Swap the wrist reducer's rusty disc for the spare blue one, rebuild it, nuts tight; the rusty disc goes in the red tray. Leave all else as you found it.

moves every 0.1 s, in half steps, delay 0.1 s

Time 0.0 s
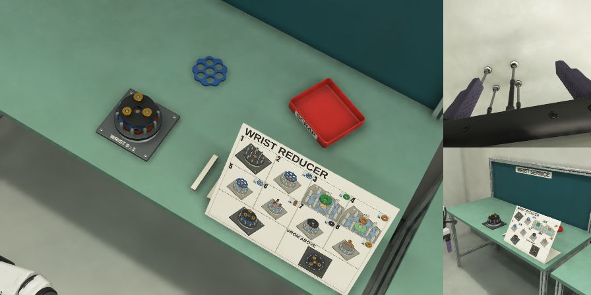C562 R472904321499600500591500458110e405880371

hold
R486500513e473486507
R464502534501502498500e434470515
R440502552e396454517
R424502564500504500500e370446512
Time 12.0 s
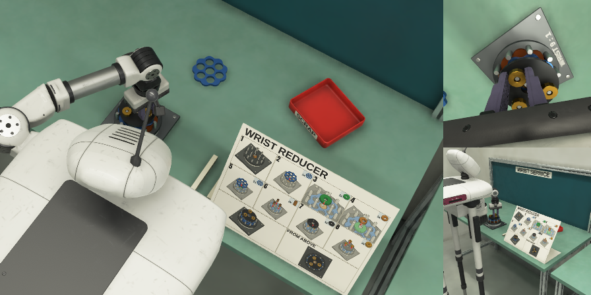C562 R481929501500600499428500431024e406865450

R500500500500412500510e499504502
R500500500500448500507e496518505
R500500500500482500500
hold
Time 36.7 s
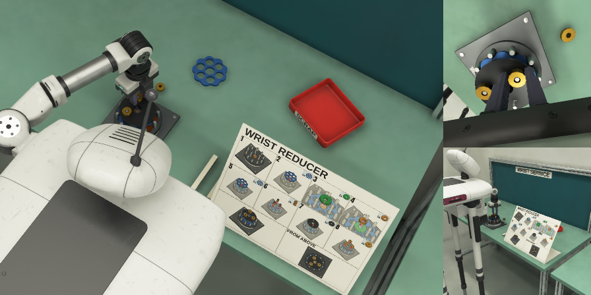C562 R474929513500600499562500578024e405875454

R502498501500388500500
R502498501500390500500
R502498501500390500500
R502498501500390500500e503486497
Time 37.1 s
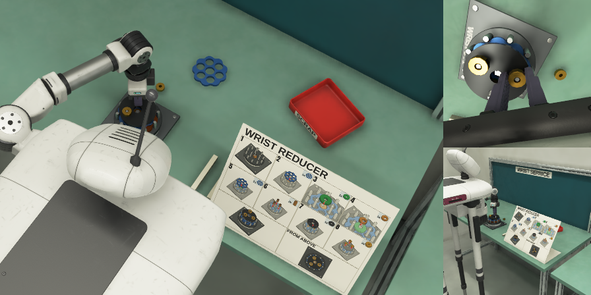C562 R474929513500600499484501599024e406868453

R502498501500390500500e501494498
R502498501500390500500e502490499
R502498501500388500500e499502502
R502498501500388500500
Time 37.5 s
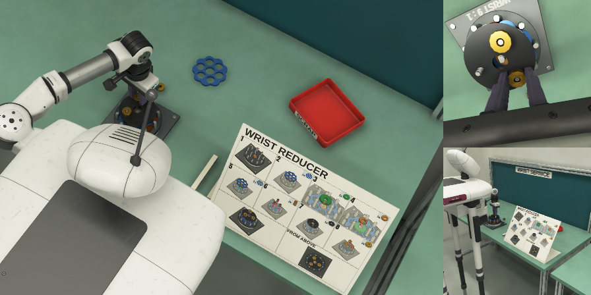C562 R474929513500600499416500555024e407865452

R502498501500390500500e499506502
R502498501500390500500e499506502
R501498502500390500500e498506501
R501498502500390500500e499502502
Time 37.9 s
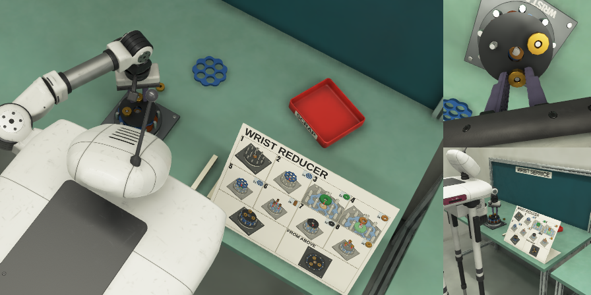C562 R474929513500600499403500475024e407865452

R501498502500390500500
R500498500500388500500e500500500
R500498500500388500500e498504499
R500498500500392500500
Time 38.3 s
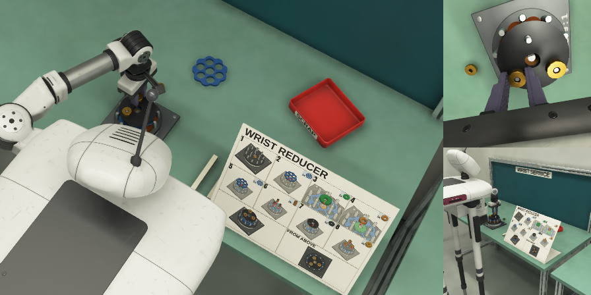C562 R474929513500600499453499412024e407865452

R500498500500400500500e502496501
R500500500500412500510e498508501
R500500500500446500507
hold
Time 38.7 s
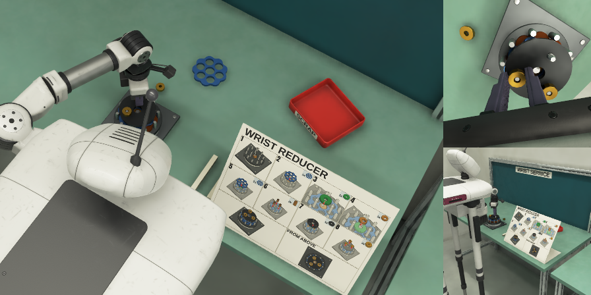C562 R474929513500600499520499402024e407865452

hold
R500500500500506500500
R500500500500540500500
R500500500500578500500
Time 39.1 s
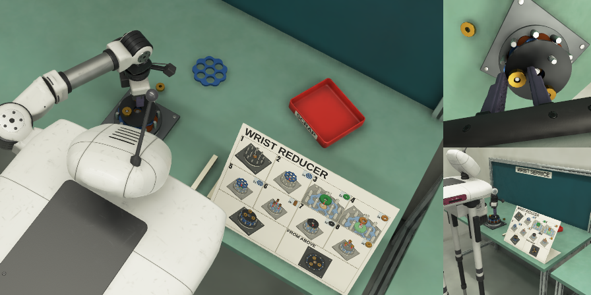C562 R474929513500600499518499402031e407864452

R500500500500602500500e492536508
R500500500500612500500
R500500500500616500500
R499500502500618500500
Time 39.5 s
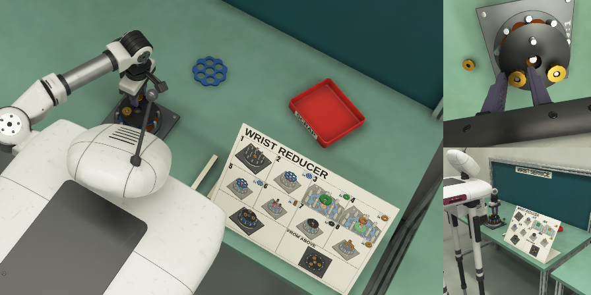C562 R474929513500600499445499417031e406871454

R500500500500618500500
R500500500500618500500e495540509
R500500500500618500500
R500502500500618500500
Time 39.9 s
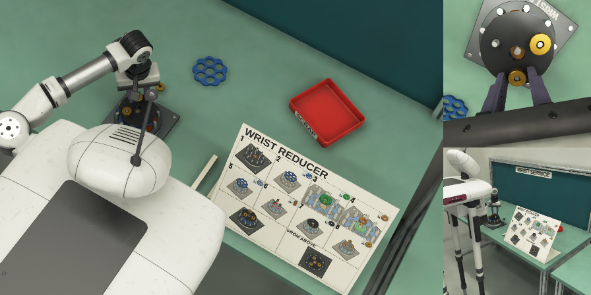C562 R474929513500600499400500491031e405878455

R500500500500618500500
R500500500500618500500e498516501
R500500500500618500500e497492495
R500500500500618500500
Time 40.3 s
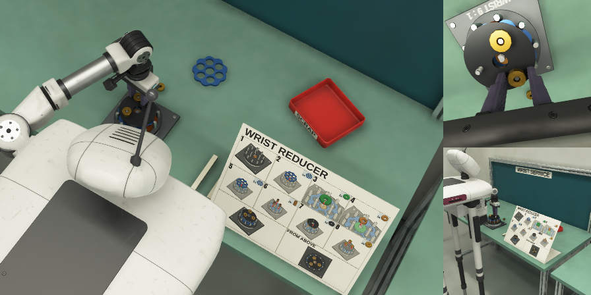C562 R474929513500600499430500571031e405884457

R500500500500618500500
R500500500500620500500e497494495
R500500500500620500500e499486496
R500500500500618500500
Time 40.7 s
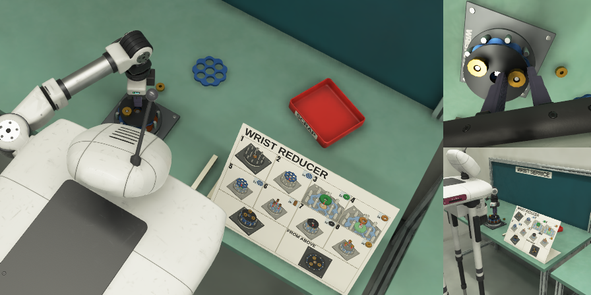C562 R474929513500600500512500599031e405883456

R500500500498618499500
R500500500500616500500e501492498
R500500500500608500500
R500500500500592500469
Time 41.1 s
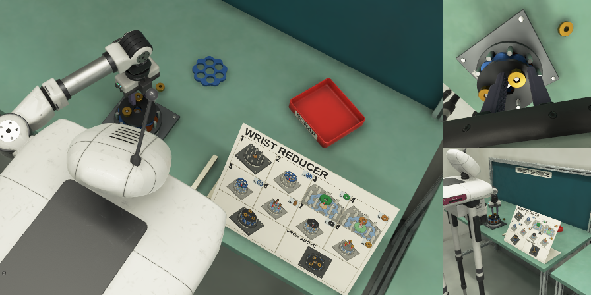C562 R474929513500600500584500555031e405883456

R500500500500556500500
R500500500500520500500
hold
hold
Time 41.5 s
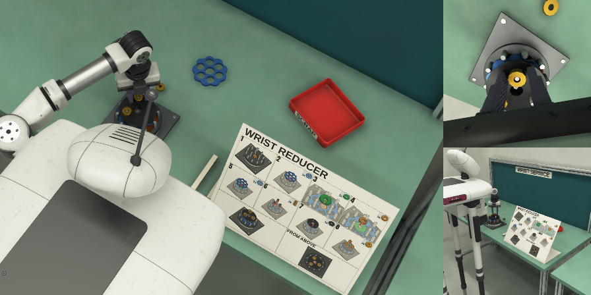C562 R474929513500600499597500523025e405885457

hold
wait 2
R500500500500460500500
R500500500500420500500
R500500500500398500500e500468492
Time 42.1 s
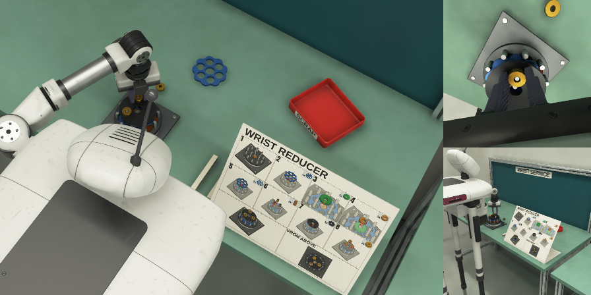C562 R474929513500600499594500534024e405884457

R500500500500388500500
R500500500500382500500
R500500500500382500500
R500500500500382500500
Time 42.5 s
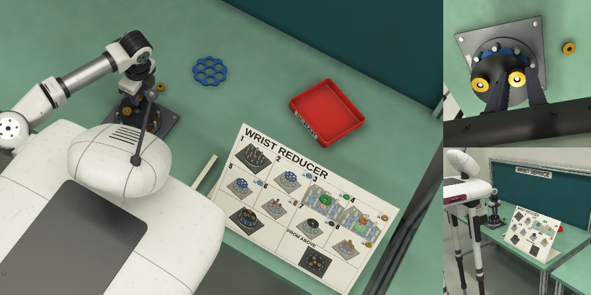C562 R474929513500600499539500592024e405877455

R500500500500382500500
R500500500500382500500
R500500500500382500500
R502500501500382500500
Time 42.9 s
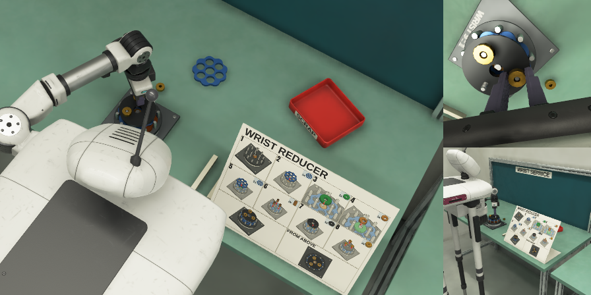C562 R474929513500600500453500588024e406870453

R500500500500380500500e505480495
R500500500500380500500e502498501
R500500500498382499500e502496501
R502500501500382500500e499502502
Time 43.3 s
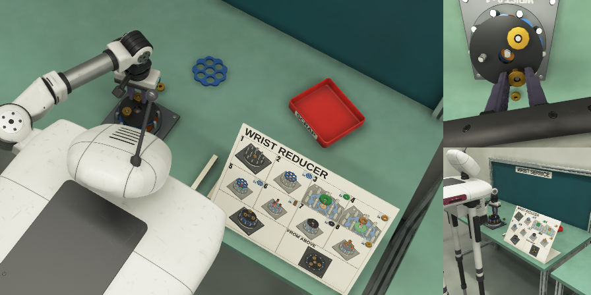C562 R474929513500600499402500519024e407866452

R502500501500382500500
R502500501500382500500e498506501
R500500500500382500500
R500500500500382500500e499506502
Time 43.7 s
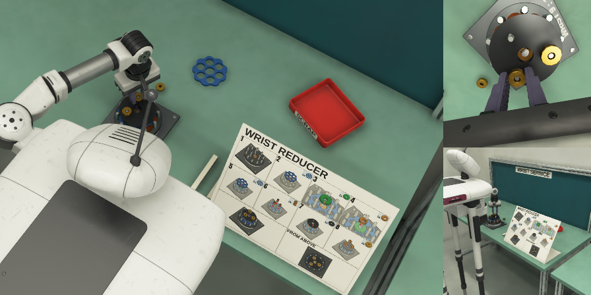C562 R474929513500600499423499436024e407865452

R500500500500382500500e499506502
R502500501500392500500
R502500501500408500510
R502500501500444500507
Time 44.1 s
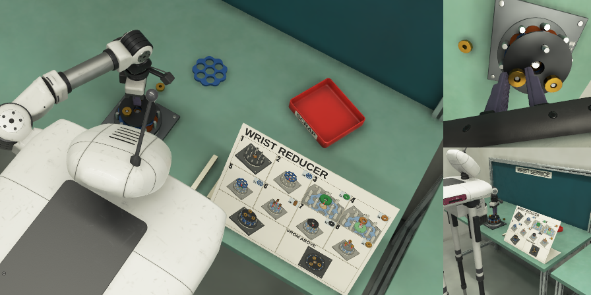C562 R474929513500600499498499400024e407864452

R500500500500480500500
hold
hold
hold
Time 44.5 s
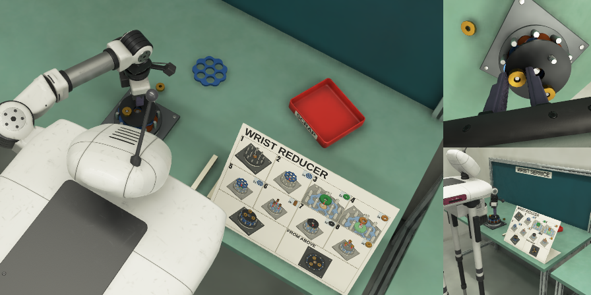C562 R474929513500600499524499403032e408861451

R500500500500506500500
R500500500500540500500
R500500500500576500500
R500500500500600500500e489540509
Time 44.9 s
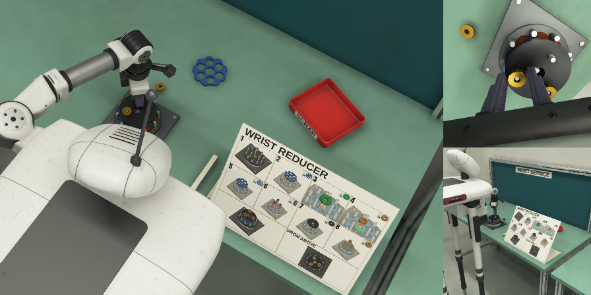C562 R474929513500600499511499401031e408862452

R500500500500612500500
R500500500500618500500
R500500500500618500500
R500500500500618500500
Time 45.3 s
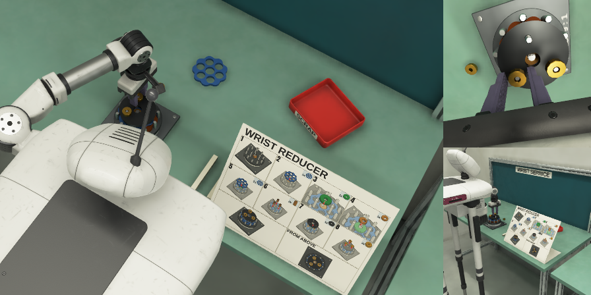C562 R474929513500600499436499423031e406871454

R500502500500618500500
R500502500500618500500
R500500500500618500500e496536507
R500500500500618500500
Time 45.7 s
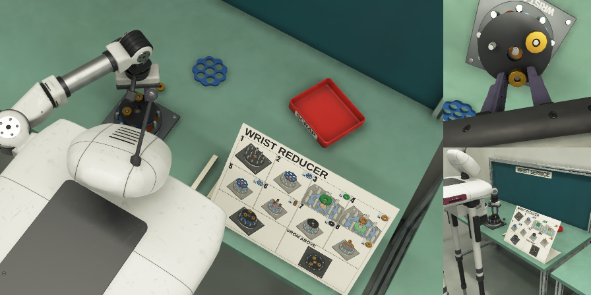C562 R474929513500600499400500502031e405877455

R500500500500618500500
R500500500500618500500
R500500500500618500500e499496498
R500500500500618500500
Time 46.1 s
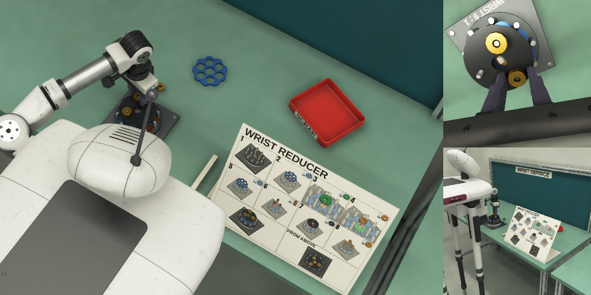C562 R474929513500600499438500579031e405884457

R500500500500618500500
R500500500500620500500e501492498
R499500502500618500500e502484499
R500500500500618500500
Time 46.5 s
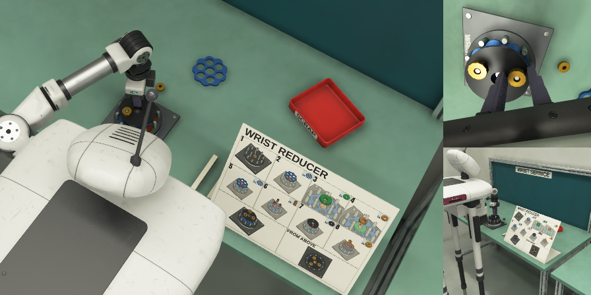C562 R474929513500600499523500597031e405883456

R500500500500616500500e499510502
R500500500500608500500e499486496
R500500500500594500469
R500500500500556500500
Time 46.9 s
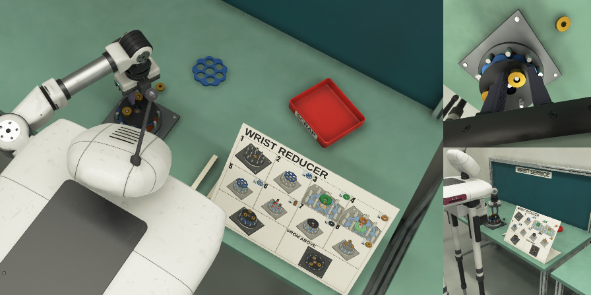C562 R474929513500600500588500547031e405882456

R500500500500520500500
hold
hold
hold
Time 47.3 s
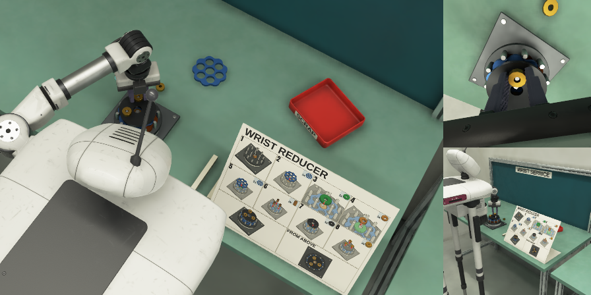C562 R474929513500600500597500523025e404883456

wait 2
R500500500500460500500
R500500500500418500500
R500500500500396500500
R500500500500388500500
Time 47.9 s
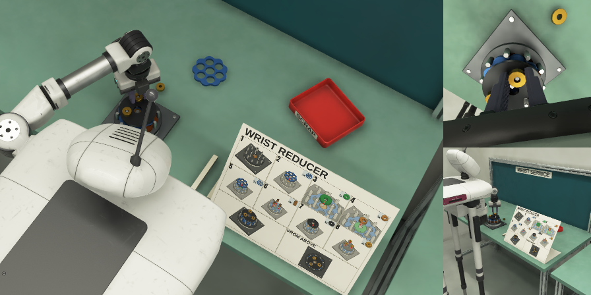C562 R474929513500600500586500551024e405881456

R500500500500384500500e506462493
R502500501500382500500
R502500501500382500500
R502500501500382500500
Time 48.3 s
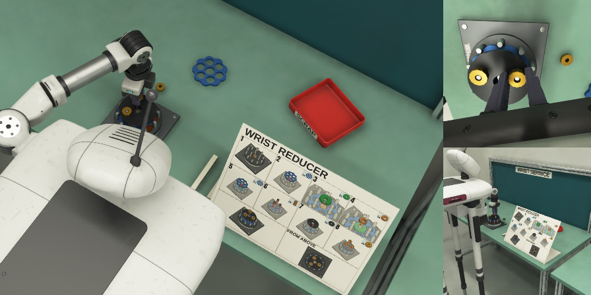C562 R474929513500600500517500598024e405874454

R502500501500382500500
R502500501500382500500
R502500501500382500500e503486497
R502500501500382500500e500498500
